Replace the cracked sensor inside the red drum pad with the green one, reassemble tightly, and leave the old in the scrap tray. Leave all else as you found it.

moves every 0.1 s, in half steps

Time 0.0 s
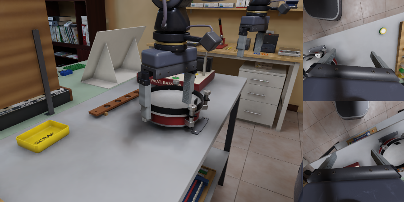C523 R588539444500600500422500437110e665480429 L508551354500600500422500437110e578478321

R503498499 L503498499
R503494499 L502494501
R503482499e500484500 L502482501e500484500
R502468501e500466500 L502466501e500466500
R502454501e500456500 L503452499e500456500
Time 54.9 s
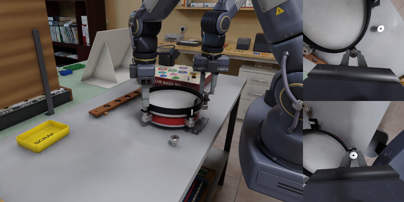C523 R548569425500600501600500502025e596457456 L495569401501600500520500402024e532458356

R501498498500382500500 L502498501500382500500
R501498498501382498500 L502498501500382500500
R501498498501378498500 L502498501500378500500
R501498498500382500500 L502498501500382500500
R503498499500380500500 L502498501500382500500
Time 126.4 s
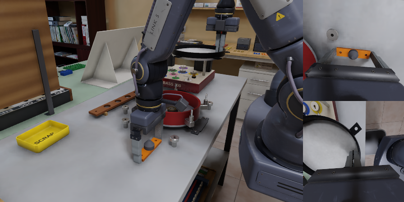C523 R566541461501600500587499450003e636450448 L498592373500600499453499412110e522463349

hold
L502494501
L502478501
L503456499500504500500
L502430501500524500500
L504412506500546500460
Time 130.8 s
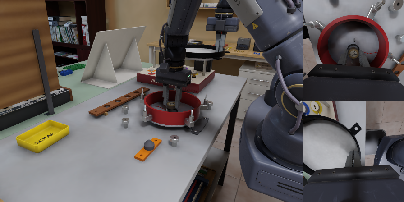C523 R566541461501600500587499450003e636450448 L517578421500600499413500550034e524467365

L476416490
L448428478502500501500
L422456467
L407480464
L401494462499500502500
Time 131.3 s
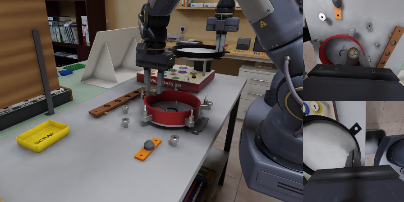C523 R566541461501600500587499450003e636450448 L498565414499600500413499550034e523463353

L399500461
L400500460
L400498460501500503500
L401498462
L401498462
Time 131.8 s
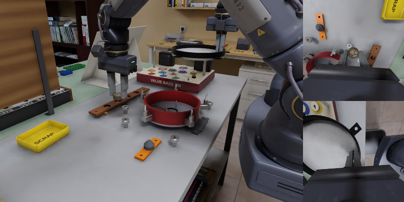C523 R566541461501600500587499450003e636450448 L471565404498600500414498550034e514469348

L401500462
L401500462501500503500
L401498462
L403498463
L399500461499500502500
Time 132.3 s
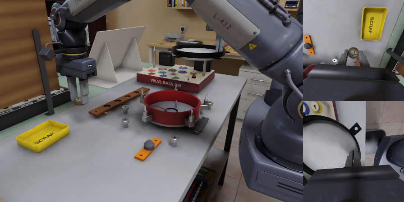C523 R566541461501600500587499450003e636450448 L444565394498600501414498550034e504480346

L399502461
L401506462501500504500
L414528467
L429548472
L456552485
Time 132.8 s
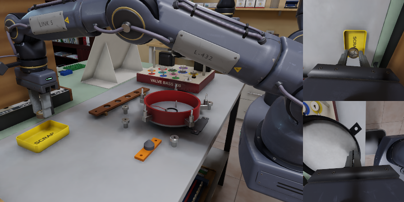C523 R566541461501600500587499450003e636450448 L420572385497600501414497550034e494501351

L479546493
L494530498
L501516498
L503506499
L503502499
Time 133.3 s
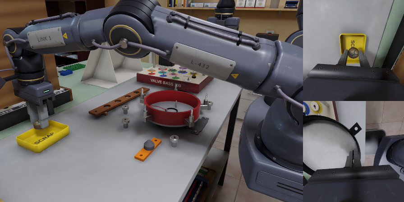C523 R566541461501600500587499450003e636450448 L419579384496600501414496550034e492507352

hold
L503500499
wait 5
L504496501
hold
hold
hold
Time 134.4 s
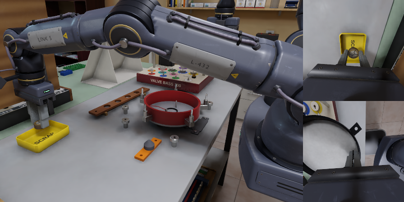C523 R566541461501600500587499450003e636450448 L419579385496600501414496550034e492507352

L504516501
L506532502
L506536502499500497500
L506530502
L506524502
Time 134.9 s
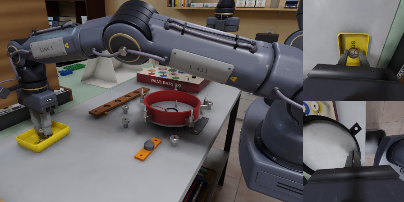C523 R566541461501600500587499450003e636450448 L420586385497600500414497550034e491511353

L504516501
L504512501
L502508501
L503502499
hold
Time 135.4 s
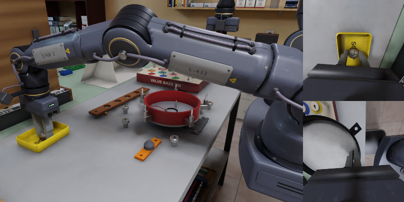C523 R566541461501600500587499450003e636450448 L420589386497600500414497550034e491513353

hold
hold
L503498499500500500510
L503498499500500500509
hold
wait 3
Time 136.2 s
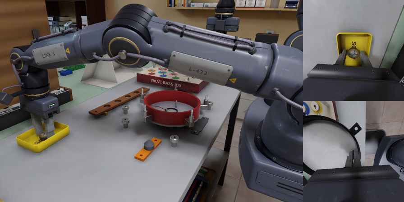C523 R566541461501600500587499450003e636450448 L420589386497600500414497550043e491512353

L502488501
L502468501
L508442494
L518424483
L533428465500500500503
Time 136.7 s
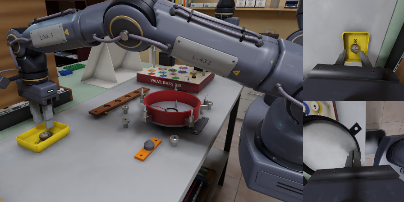C523 R566541461501600500587499450003e636450448 L422577384497600500414497551043e493504351

L555450445
L570476431
L576490425
L579498423
L580500421499500497500
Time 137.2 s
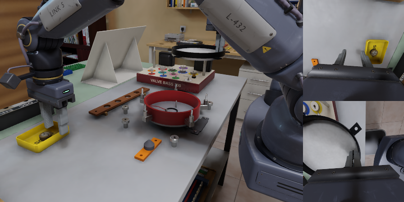C523 R566541461501600500587499450003e636450448 L441572365497600500414497550046e503480332

L579500423
L579500423
L578498425501500498500
L579498423
L576498425499500497500
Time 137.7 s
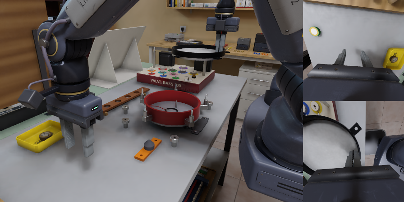C523 R566541461501600500587499450003e636450448 L462572344498600500414498550046e518467318

L576498425
L576498425
L579500423501500498500
L576508426
L569526433
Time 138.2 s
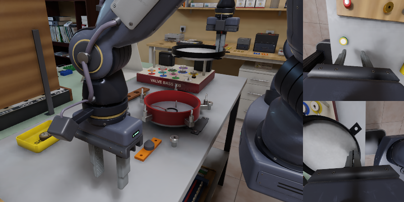C523 R566541461501600500587499450003e636450448 L482574324498600500414499550046e534458310

L556538447499500497500
L534542467
L515536486
L506524494
L503512497
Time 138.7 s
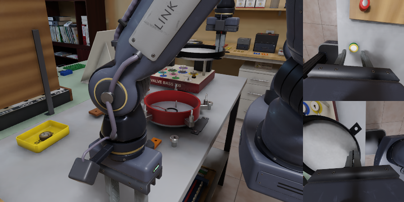C523 R566541461501600500587499450003e636450448 L489583317500600500414500550046e533460308

L502504501
L502502501
hold
hold
hold
L499508496
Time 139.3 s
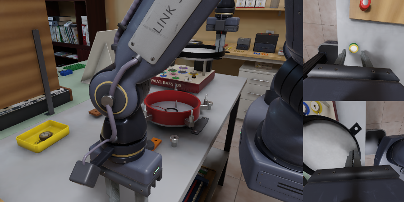C523 R566541461501600500587499450003e636450448 L489584317500600500414500550046e532460308

L497518490
L498524493
L501526498
L503520499
L503512499
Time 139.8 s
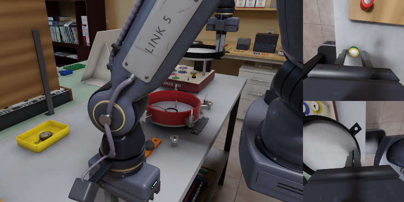C523 R566541461501600500587499450003e636450448 L488590316500600500414500550046e527464307

L503504499
hold
hold
L502500501500500500481
hold
hold
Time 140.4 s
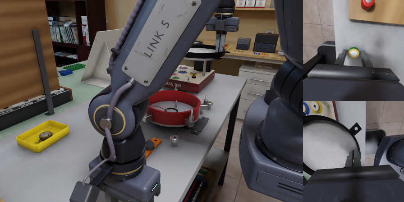C523 R566541461501600500587499450003e636450448 L488591316500600500414500550046e527464307

hold
hold
hold
L501486498
L501466498500500500490
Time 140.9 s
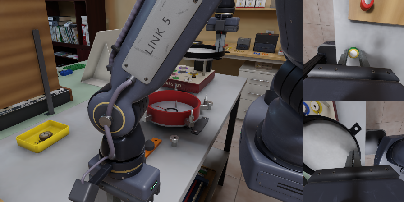C523 R566541461501600500587499450003e636450448 L488589316500600500414500550034e527464307

L502440501
L503414503499500502500
L507406517497500501500
L514412541497500501500
L519434568497500501500
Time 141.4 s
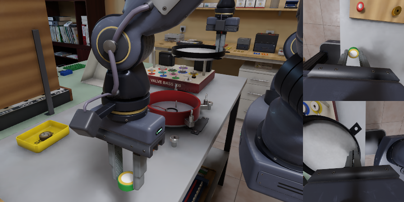C523 R566541461501600500587499450003e636450448 L490567322498600498414499550034e544454309

L527466589497500501500
L530490599
L532498604497500501500
L532500604
L531500601
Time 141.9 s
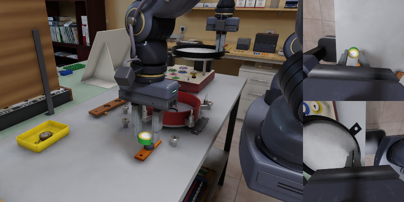C523 R566541461501600500587499450003e636450448 L497565350497600495414500550034e543453313

L530498603499500502500
L530498603497500501500
L531498601
L531500601499500502500
L532500604499500502500
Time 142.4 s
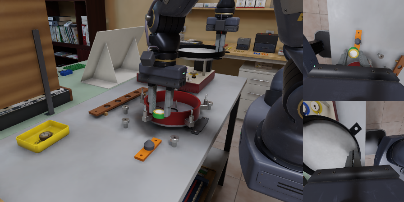C523 R566541461501600500587499450003e636450448 L506565378496600493414500551034e532456324

L531498601497500501500
L529498601
L529500601499500502500
L530500603499500502500e475526580
L531502601499500502500e478528583
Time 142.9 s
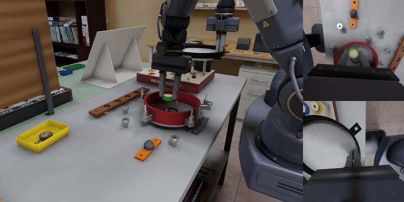C523 R566541461501600500587499450003e636451448 L513565407495599491414500550034e523461345

L527520589499500502500e484532585
L523548575499500502500
L515562549499500502500
L507558522
L503542503500500500500
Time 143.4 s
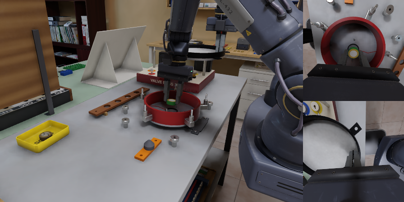C523 R566541461501600500587499450003e636451448 L518578421494599489414500550034e520470365

L501526496
L499512497
L501506496
hold
L501500498
hold
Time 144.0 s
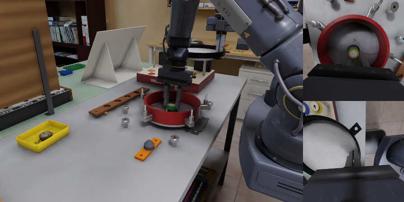C523 R566541461501600500587499450003e636451448 L517581421494599489414500550034e519472367

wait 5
L499498496
hold
hold
hold
L501506498
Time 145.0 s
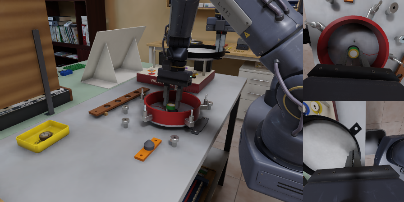C523 R566541461501600500587499450003e636451448 L517581421494599489414500550034e519472367

L501512498
L503512499
L502506501
L502504501
L502502501502500501500
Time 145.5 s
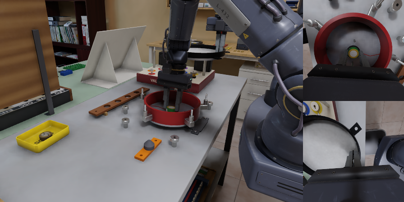C523 R566541461501600500587499450003e636451448 L517583421494599489414500550034e518474368

L502500501508500496500
L501500498515500493500
L499502496516500491500
L501504496511500493500
hold
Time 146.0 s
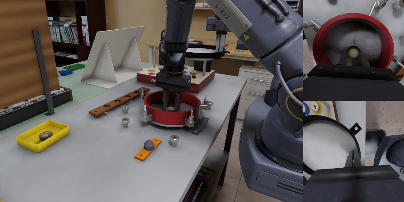C523 R566541461501600500587499450003e636451448 L517584421499600499414500550034e515473363

hold
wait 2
L501500498500500500510
L501500498500500500509
hold
hold
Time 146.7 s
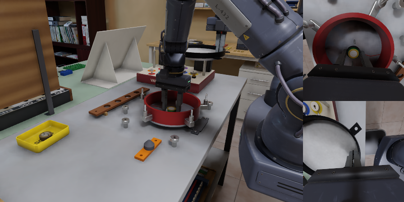C523 R566541461501600500587499450003e636451448 L517584421500600499414500550043e515473363

hold
hold
L501488498
L501468498
L500444494502490501500
L496422486502470501500
